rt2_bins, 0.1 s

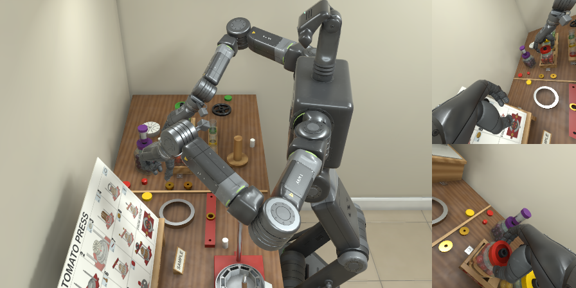R 475 -65 142, 0 1 -100, 95 32 0, 52, tips 15 13 124, 24 80 125, 7 81 125, -10 43 56, -22 42 51. L 418 331 333, 0 0 -100, -82 57 0, 26, tips 14 -26 124, 24 -67 125, 6 -67 125, -10 -40 66, -22 -39 60. Base. Camera 111 1220 1191, 13 -77 -63, -99 -17 0

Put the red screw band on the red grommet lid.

0 128 128 128 126 128 92 157 128 128 128 128 128 128 128 128 128 128 128 128 128 128 128 128 128 128 128 128 128 185 128 128 128 128 128 128 128 128 128 128 128 128 128 128 128 128 128 128
